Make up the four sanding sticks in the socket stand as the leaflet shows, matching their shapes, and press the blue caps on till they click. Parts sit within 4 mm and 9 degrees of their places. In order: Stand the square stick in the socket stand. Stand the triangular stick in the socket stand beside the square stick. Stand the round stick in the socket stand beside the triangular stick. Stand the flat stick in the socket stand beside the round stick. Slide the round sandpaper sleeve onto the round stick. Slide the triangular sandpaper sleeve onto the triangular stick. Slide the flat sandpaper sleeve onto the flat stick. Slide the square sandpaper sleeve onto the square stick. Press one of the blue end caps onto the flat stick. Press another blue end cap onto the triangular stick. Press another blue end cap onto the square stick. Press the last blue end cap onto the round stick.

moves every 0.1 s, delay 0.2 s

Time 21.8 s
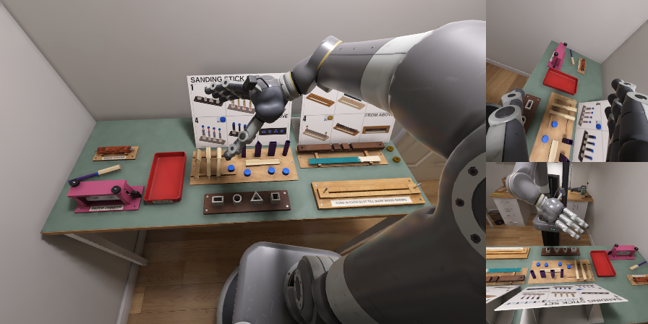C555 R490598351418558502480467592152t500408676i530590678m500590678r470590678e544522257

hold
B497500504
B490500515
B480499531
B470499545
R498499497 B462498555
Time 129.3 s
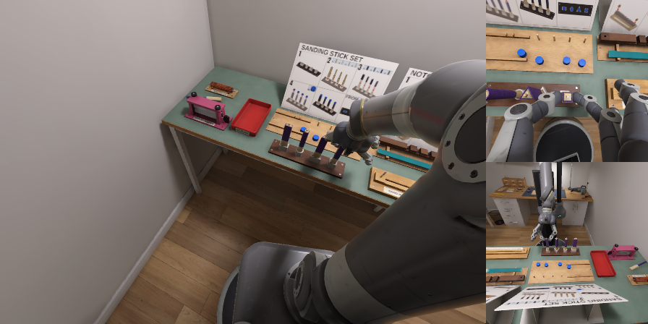C555 R593643368526587542589496454017t500479676i530594676m500519678r470595676e548523265

Rt500497500i500517491r500519489
Ri500522487r500520488
Rr500517488
R500499500i500510493r500511491
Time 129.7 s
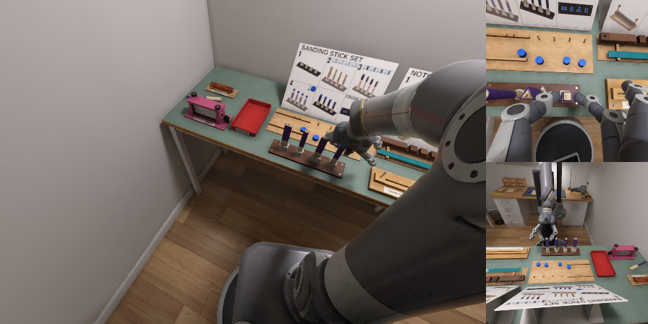C555 R593643368526587542589496454025t500474676i530607669m500523678r470609668e548523265

R499493499i500508494r500507494
R498486498t500496500i500506495m500504500r500504497
R497479498500499500500m500505500
R497476501500498500500t500496500i500502498
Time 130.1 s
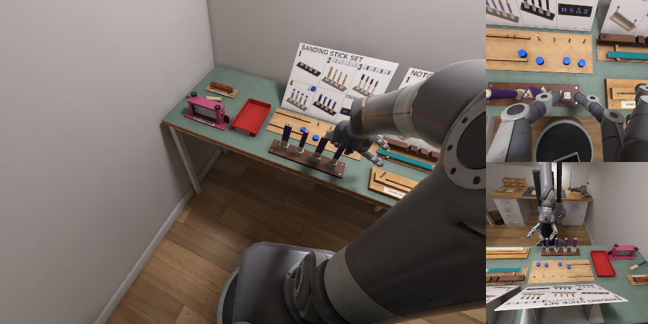C555 R593641367526587542589496454026t500474676i530622659m500523678r470623658e547523264

R495480508
R493488517499498501500
R490498528499497501500
R487507535499496501500
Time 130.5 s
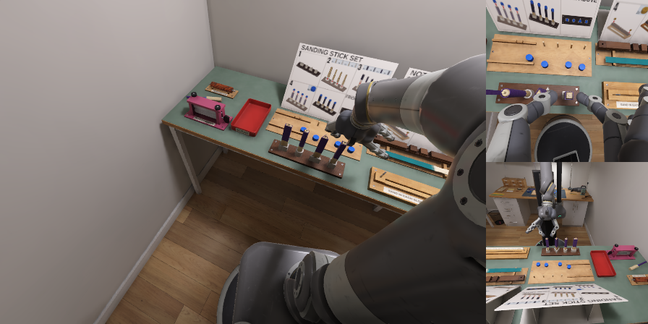C555 R591631371524587543590496457035t500470676i530624657m500528678r470625657e546522260

R485515539499495501500
R485520542500495502500
R486524542500495502500
R486526541499494501500
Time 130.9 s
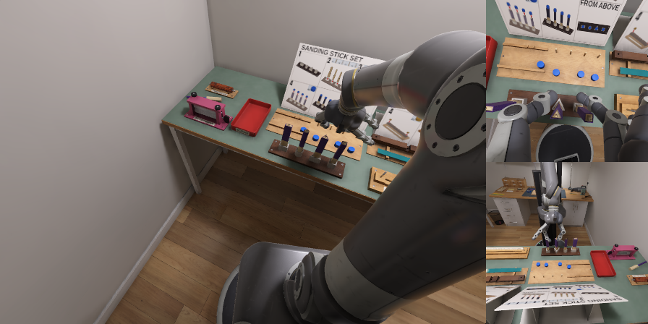C555 R585636385520588543593497462035t500470676i530624657m500528678r470625657e549523272

R486527540500494501500
R486529538500494502500
R487530536500495502500e513520540
R489531534500495501500
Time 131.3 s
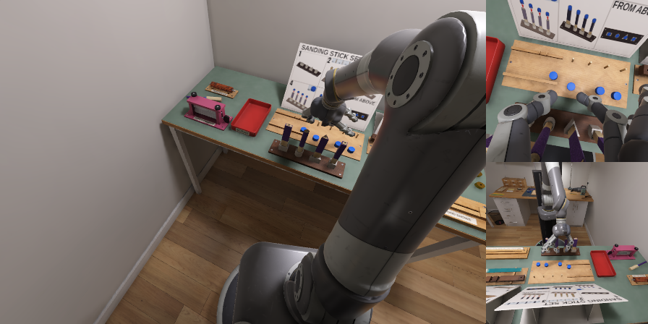C555 R579648403515589542596498470035t500470676i530624657m500528678r470625657e553529291

R491530528500496501500
R493527520
R497521510501499501500
R499515503
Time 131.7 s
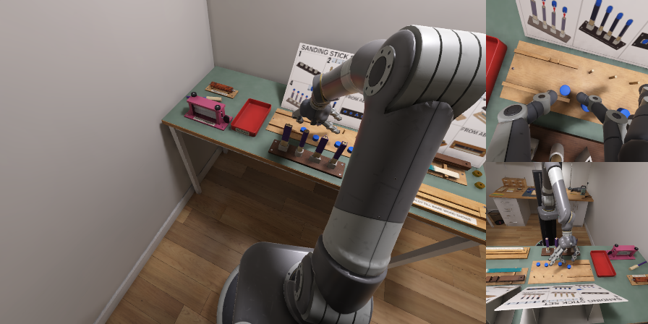C555 R574661417510590542597500477035t500470676i530624657m500528678r470625657e557539308

R501507500
R500502500
hold
hold
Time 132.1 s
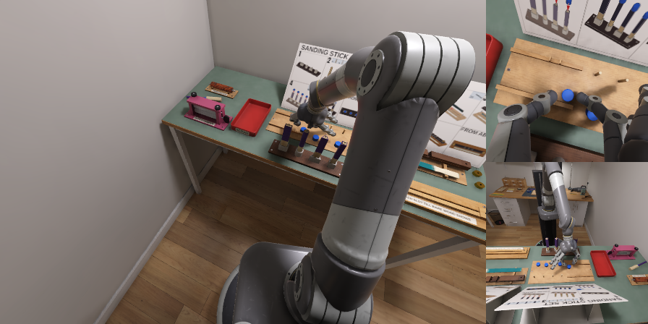C555 R574667419509590543597501477035t500470676i530624657m500528678r470625657e558542313

hold
R500505500
R501511500
R501514500
R501513500
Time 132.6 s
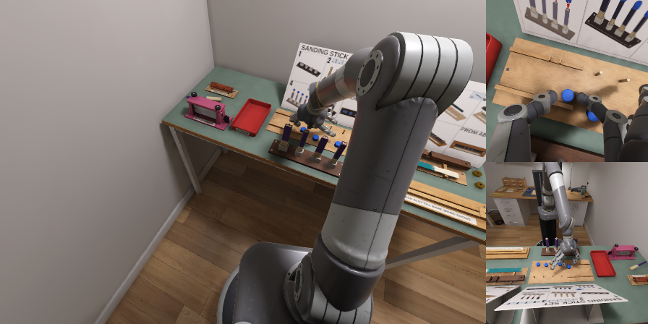C555 R574668419509590542597501477035t500470676i530624657m500528678r470625657e558543314

R500512500
R500510501
R500505500
hold
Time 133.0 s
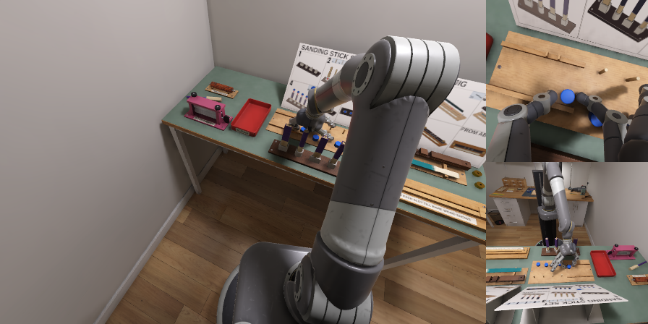C555 R574674419509590543597501477035t500470676i530624657m500528678r470625657e558545317

hold
Rt500508500m500492500
Rt500505499i500500501m500492498
Rt500516495i500496504m500475491r500497503
Rt500527489i500493506m500462481r500493506
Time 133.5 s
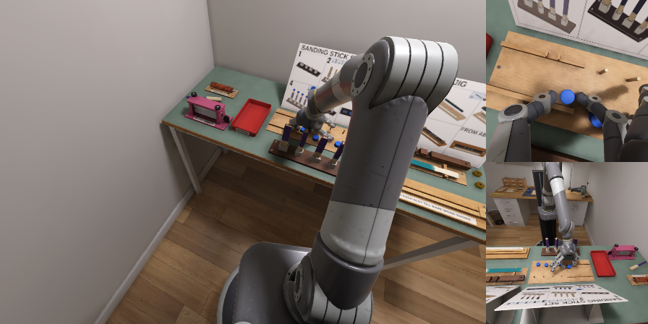C555 R574674419509590543597501477030t500472676i530624657m500525678r470625657e558545317

R502499499t500530487i500493506m500461479r500491508
R502491499i500492506m500463480r500492506
R499479499500499499500t500526489i500492506m500465482r500492506
R496468497500498499500t500520492i500492506m500472487r500492506
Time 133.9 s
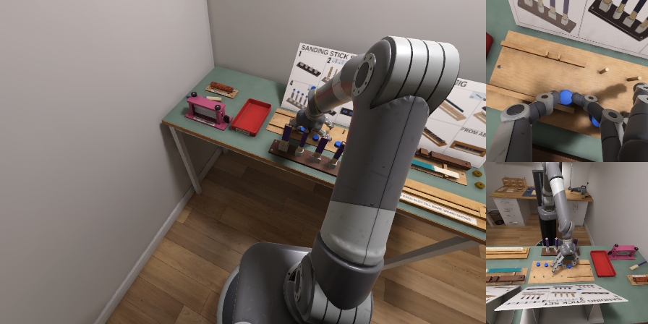C555 R574674419509590543597501477019t500476675i530618663m500519676r470618663e559545317

R491462493500496500500t500514495i500492505m500479492r500494504
R483459487500494500500t500513496i500492505m500481493r500498501
R478458482500493500500i500492505
R474458480499492500500t500516494i500492505m500476489
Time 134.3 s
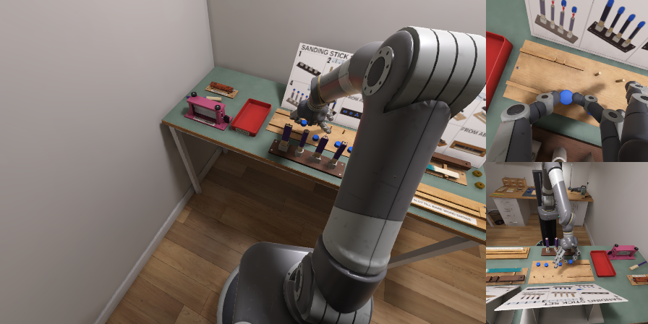C555 R571659417508590544598501482020t500476675i530608670m500519677r470606672e558539309

R474460478499491500500t500519493i500494503m500472487r500498501
R473461478500491501500t500522491i500498501m500468484
R473464478500493501500t500525489i500499500m500464481r500497502
R475470480499494500500t500527488i500498500m500460478r500497501
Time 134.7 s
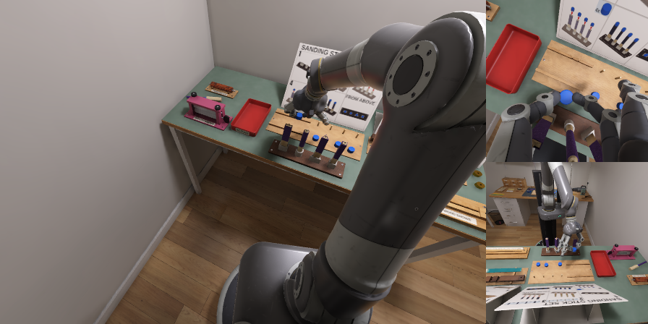C555 R559641408503590544600500494020t500476675i530599675m500519677r470605672e554530293

R478479484499495500500r500498501
R484489488i500497501
R489500492499499501500t500525489i500497501m500463480r500497502
R495508497t500519492i500494503m500471486r500495502
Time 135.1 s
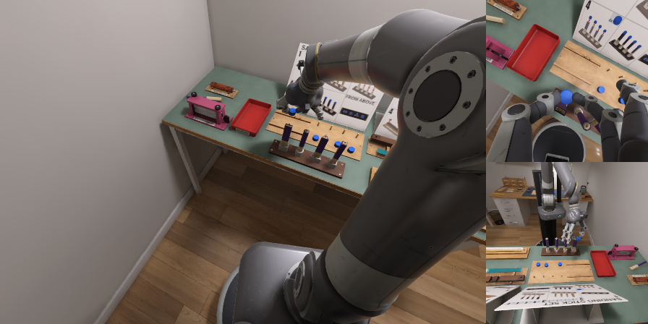C555 R549629400499590544600500502019t500477675i530597675m500519677r470602673e550525280

R499510499t500514495i500493503m500478491r500495502
Rt500511496i500496502m500483493
Ri500501500r500497501
Ri500503499m500482493
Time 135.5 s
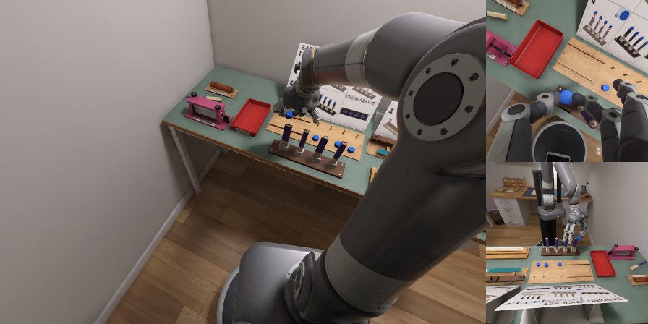C555 R547632398498590544600501503020t500476675i530590678m500520677r470597676e549525279

hold
hold
R500500500
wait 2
R500500494
R500501488
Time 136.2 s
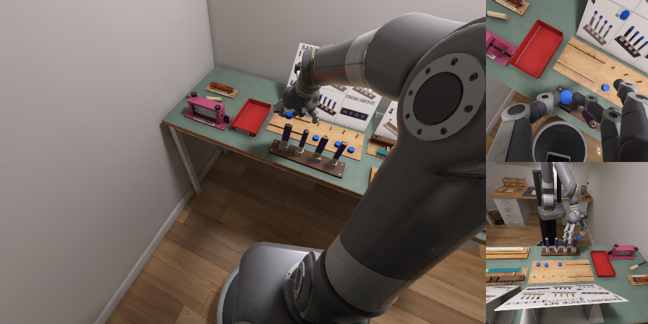C555 R547632398498590544600501503020t500476675i530593677m500520677r470594677e549525279

R501502484501500499500
R501504485
R500505490i500501499
R500506496
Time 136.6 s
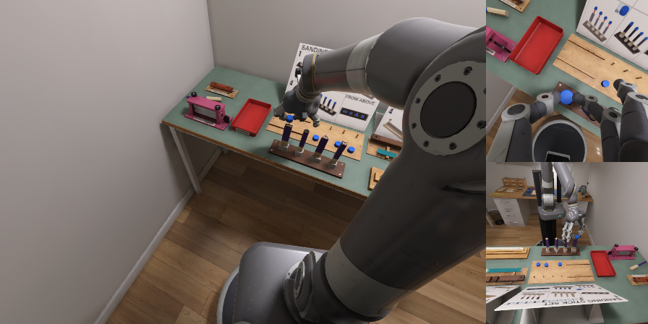C555 R547632393499590545600500503020t500476675i530593677m500520677r470594677e548524275

R500507499
R500506500
R500505500t500513496i500501500m500479492
Rt500516494m500475489
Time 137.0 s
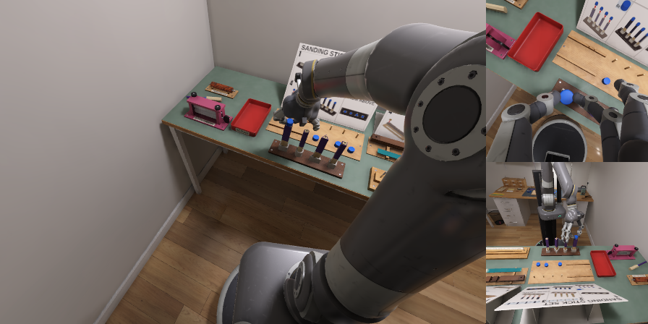C555 R547634391499589545600500503020t500476675i530594676m500520677r470594677e547524274

Rt500518493m500471487
Rt500521491m500467484
R500503500t500525489m500462480
R500498500t500527488m500460478
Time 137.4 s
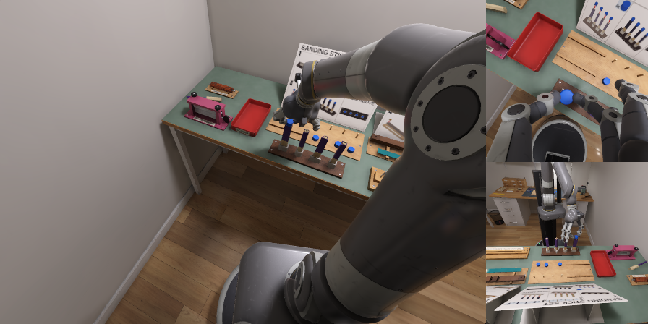C555 R547635391499589545600500503020t500477675i530595676m500520677r470594677e547524274

R500493501t500526488
R500492508t500524489i500499500m500463480
R499494514t500519493i500496501m500470486r500497501
R499497516t500513495i500494502m500478491r500495502
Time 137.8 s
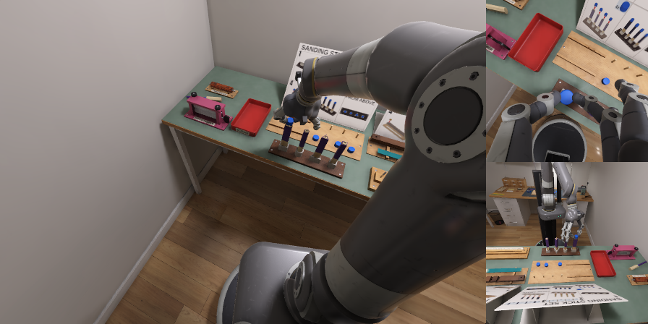C555 R547633392499590545600500503019t500477675i530595676m500519677r470594677e547524274

R500497514t500510497i500497501m500482493r500497501
R500498508i500501500r500501500
Ri500503499r500502499
R499500500501500500500
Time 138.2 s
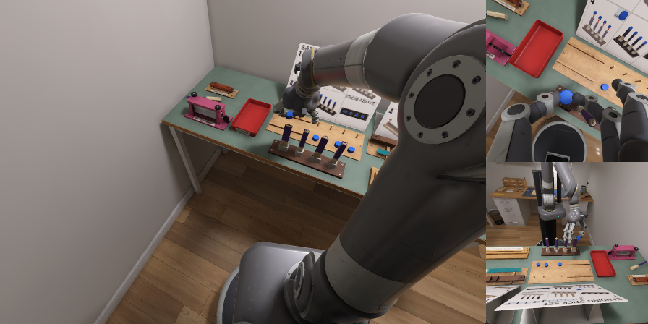C555 R547631398499590544600500503020t500476675i530590678m500520677r470591678e549525278

hold
R500499500t500512496i500502499r500502499
hold
hold
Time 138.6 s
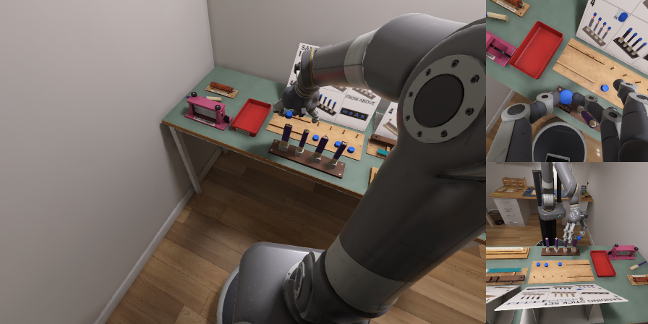C555 R547631398499589545600500503020t500476675i530593677m500520677r470593677e549525279

hold
R500500494
R501501488
R501502484501500500500
R500503485
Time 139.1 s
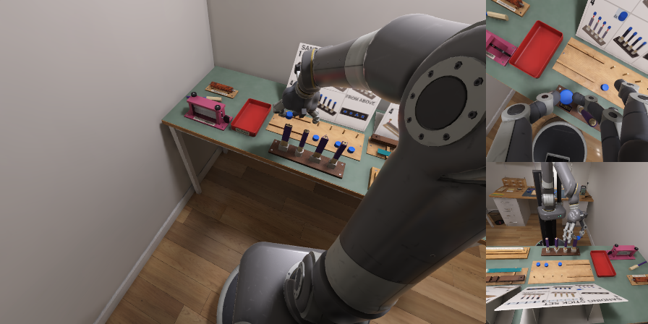C555 R547631396499589545600500503020t500476675i530594676m500520677r470594676e548525278

R500505491
R500506497
R501507500
R501506500
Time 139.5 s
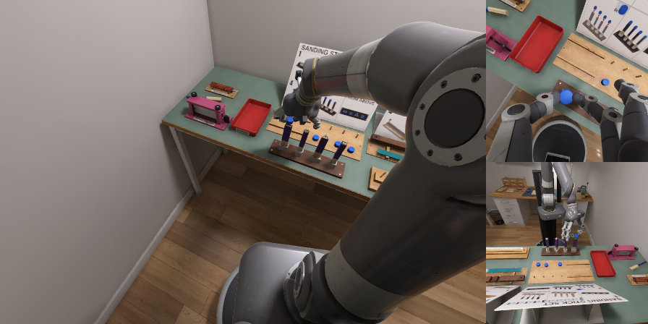C555 R547633391499589546600500503020t500476675i530594676m500520677r470594676e547524273

R500503499
Rt500513495m500480492
R500502500t500516494m500476490
Rt500519492m500472487
